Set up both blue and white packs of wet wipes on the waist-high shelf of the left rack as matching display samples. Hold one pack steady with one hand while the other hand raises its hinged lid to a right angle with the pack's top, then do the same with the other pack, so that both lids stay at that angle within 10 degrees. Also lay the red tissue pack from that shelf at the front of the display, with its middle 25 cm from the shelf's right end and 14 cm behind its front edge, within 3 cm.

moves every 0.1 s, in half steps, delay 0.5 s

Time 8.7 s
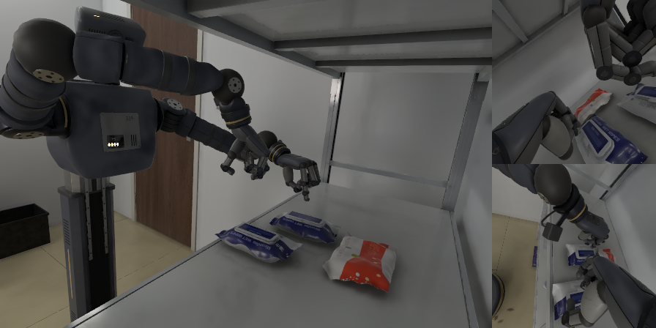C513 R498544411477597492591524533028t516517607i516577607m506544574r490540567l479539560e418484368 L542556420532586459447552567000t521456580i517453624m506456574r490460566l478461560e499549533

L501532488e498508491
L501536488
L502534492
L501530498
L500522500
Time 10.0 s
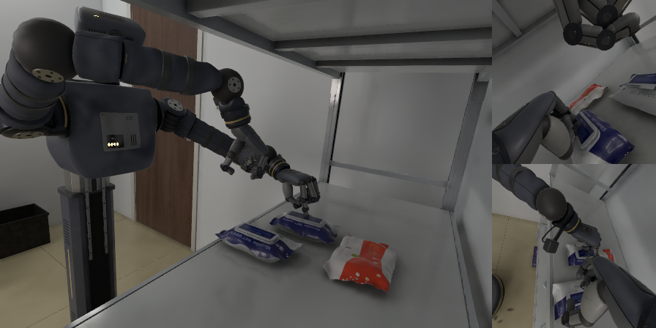C513 R498544411477597492591524533028t516517607i516577607m506544574r490540567l479539560e418484368 L542566418533585459447553567000t521456580i517452625m506456574r490460566l478461560e497554531

L450520501
L461518500i501507498
L475518500i501508498
L486510498i502509497
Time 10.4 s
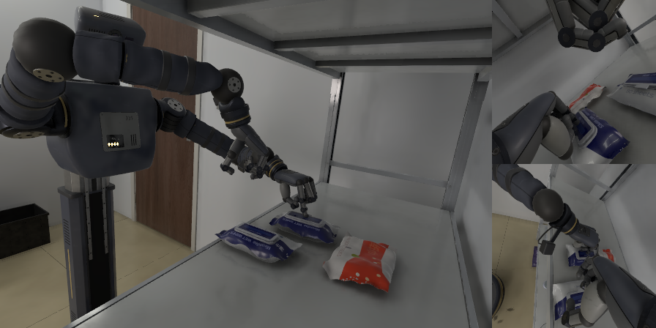C513 R498544411477597492591524533028t516517607i516577607m506544574r490540567l479539560e418484368 L539567418533585459447553567000t521456580i516446626m506456574r490460566l478461560e496555532

L494498500i502510497
R501500498 L498486499
R504500499 L499474502i501509497
R520508503 L497462510i501506498
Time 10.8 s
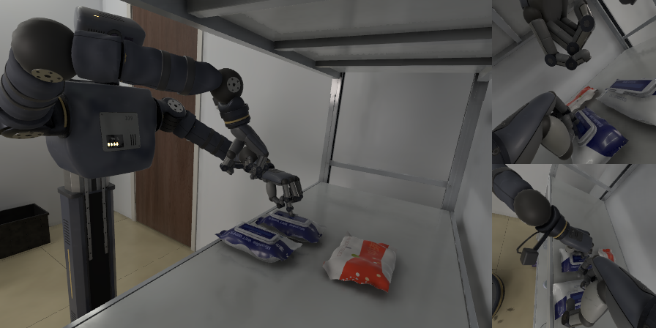C513 R498544411477597492591524533028t516517607i516577607m506544574r490540567l479539560e417484368 L530567418533585458448553567000t521456580i516446626m506456574r490460566l478461560e495558533

R542518507 L494458521i500499500
R563530511 L494474540e502470538
R577534512 L494494554i499496501e491474558
R575532514 L494506552i499498501
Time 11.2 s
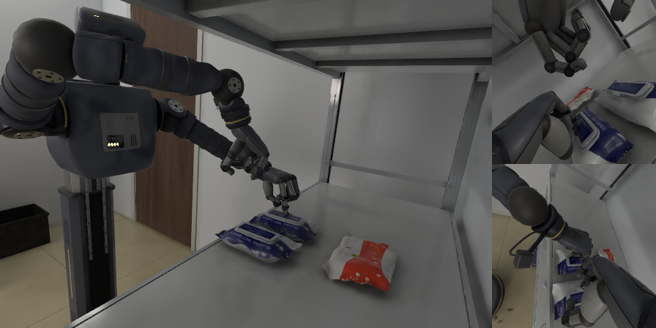C513 R498544411477597492591524533028t516517607i516577607m506544574r490540567l479539560e418484368 L529565418532586460447552567000t521456580i518454624m506456574r490460566l478461560e496556532

R563526512499500498500 L494508540i499498501
R546520506 L495506519
R531514502e520534526
R515508500
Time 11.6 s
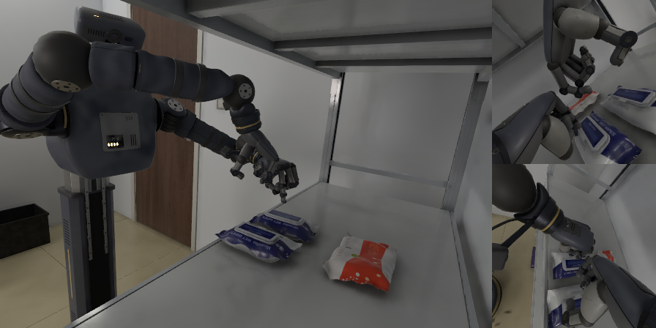C513 R508549412477597492591525533028t516517607i516577607m506544574r490540567l479539560e427491376 L528559424532586460447551567000t521456580i518455623m506456574r490460566l478461560e496551540

hold
hold
hold
hold
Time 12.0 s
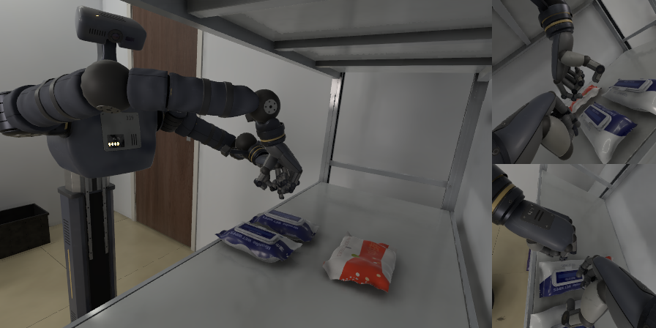C513 R521554414477597492591524533028t516517607i516577607m506544574r490540567l479539560e435499385 L527560431532586459447552567000t521456580i517452625m506456574r490460566l478461560e494550546

hold
R505504505 L502506492
R509508513 L504510486
R511514520e512522518 L504518485
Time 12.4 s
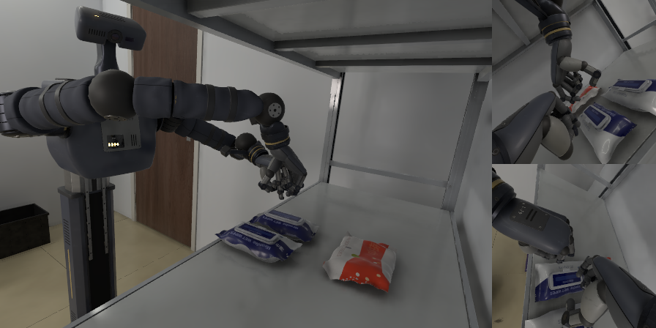C513 R522555414477597492591524533028t516517607i516577607m506544574r490540567l479539560e435500385 L527560431532586460447551567000t521456580i517452625m506456574r490460566l478461560e494550546

R513518522e514534518 L502524486
R513524522e513536520 L501526490
R514526518500502500500 L499522496
R512526518 L501520498
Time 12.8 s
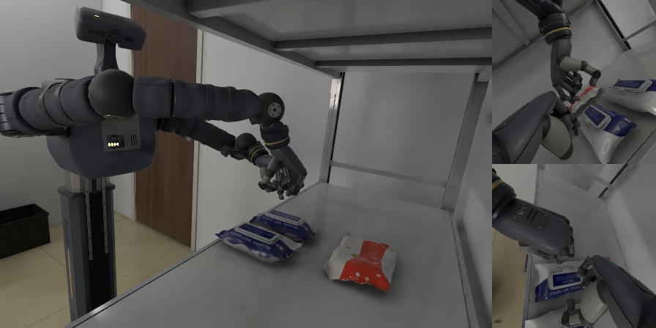C513 R522555414477597492591524533028t516517607i516577607m506544574r490540567l479539560e436501387 L527561430532586460447551567000t521456580i517452625m506456574r490460566l478461560e494551544

R509528513500500500500 L500518500
R506528510e507526512 L500518500
R503524505e505528505 L500520500
R502518501e500514500 L500524500
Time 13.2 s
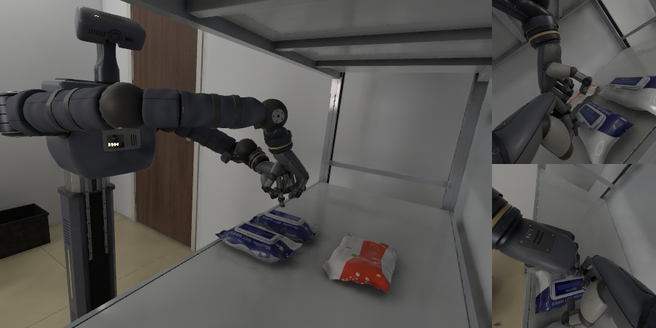C513 R525559419477597492591524532028t516517607i516577607m506544574r490540567l479539560e439507391 L527565427532586460447551567000t521456580i517452625m506456574r490460566l478461560e493554542

R502514499e499506498 L502530499
L502530499503498503500
Li501504499
hold
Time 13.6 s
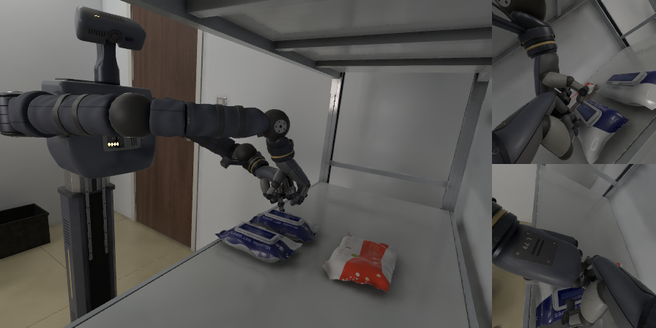C513 R527565422477597492591524532028t516517607i516577607m506544574r490540567l479539560e440512394 L527568427532585459447552567000t521456580i517451625m506456574r490460566l478461560e492555543

R505504497 Li501506498
hold
Li501507498
R505504495
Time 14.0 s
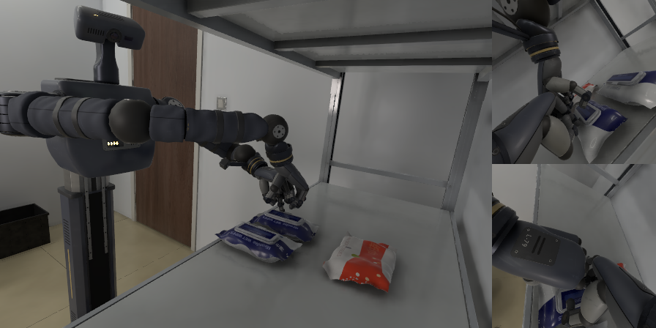C513 R526567422477597492592524532028t516517607i516577607m506544574r490540567l479539560e440513394 L527568428533585458447553566000t521456580i517449626m506456574r490460566l478461560e492555543

R508506494 Li501508497
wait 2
R504502499 Li501505498
hold
L502530499
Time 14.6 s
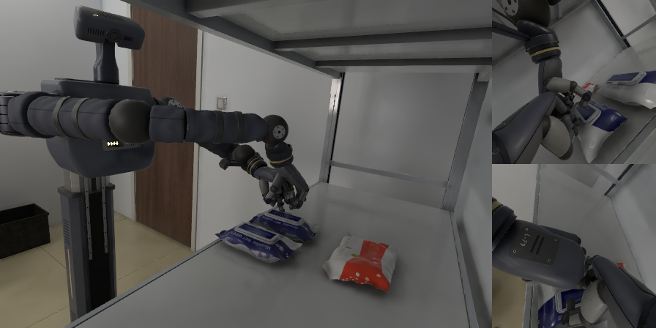C513 R527567421477597492592524532028t516517607i516577607m506544574r490540567l479539560e440513394 L527568427533584458447554566000t521456580i517450625m506456574r490460566l478461560e492556543

R504508499
R504514499
R505514497
R503510495
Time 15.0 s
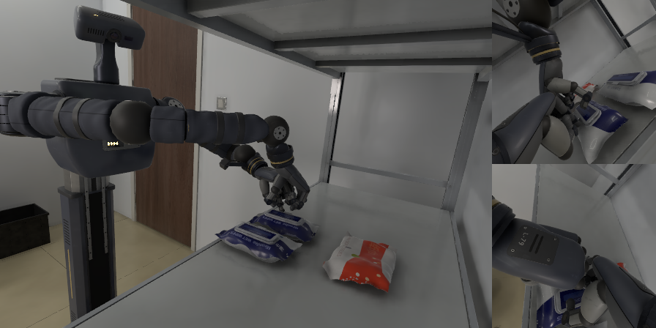C513 R527567421477597492592524532028t516517607i516577607m506544574r490540567l479539560e441513395 L527568427533584458447554566000t521456580i517451625m506456574r490460566l478461560e492556543

R500506492
R499504489
R497504489
R497504489
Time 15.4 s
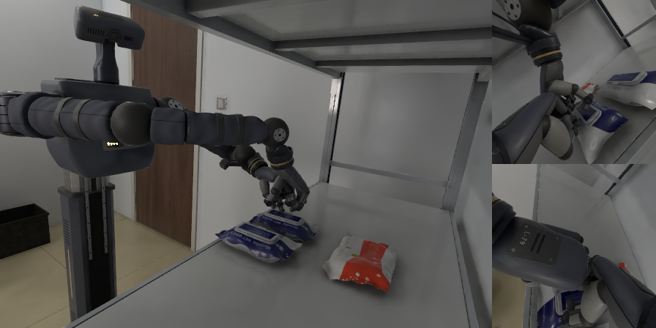C513 R527569422477597492592524532028t516517607i516577607m506544574r490540567l479539560e441514395 L527568427533584458447554566000t521456580i517452625m506456574r490460566l478461560e492556543

R499504487
R501502490i500500501
R500498492
R502492492i499498501
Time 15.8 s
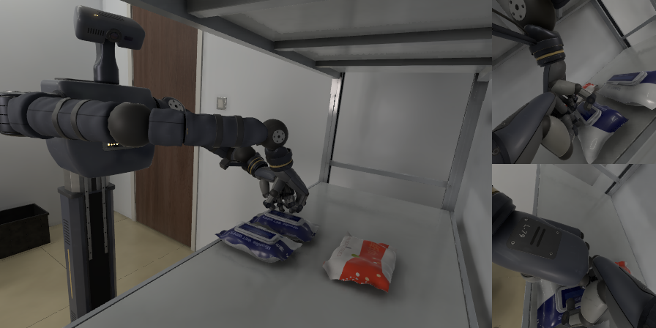C513 R526569420478597492592524532028t516517607i516577607m506544574r490540567l479539560e440515393 L527568427533584458447554566000t521456580i517452625m506456574r490460566l478461560e492556543

R502490492 Li501504498
R502488492 L502530501
R503484490i500496498 Li501503499
R503480490i500494497 Li500503499
